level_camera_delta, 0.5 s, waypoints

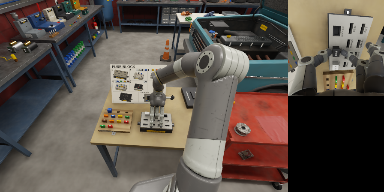R 83 717 571, -1 100 -10, -6 -10 -99, 27, tips 0 -25 175, 30 98 174, 0 25 178, -30 110 169. Camera 790, 0 70 72, 100 0 0

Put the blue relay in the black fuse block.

R465466506500500500502t500498501i500525484m500500500r500514489
